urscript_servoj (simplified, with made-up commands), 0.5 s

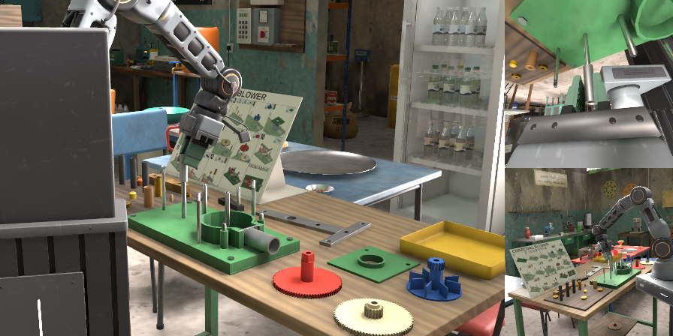R joints 58 19 112 8 73 14, 258 -277 158, -10 40 -91, -97 -23 0, 16. Torso joints 474. Base. Camera -1087 -109 474, 95 -22 -24, -22 -97 1
servoj([1.0200, 0.3293, 1.9553, 0.1321, 1.2668, 0.2483])
rq_move(211)
set_torso([0.474])
set_base([0.000, 0.000, 0.0000])

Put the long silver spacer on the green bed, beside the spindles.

servoj([1.0202, 0.4893, 1.9916, 0.1433, 1.0689, 0.2190])
rq_move(224)
set_base([0.000, 0.000, -0.0002])
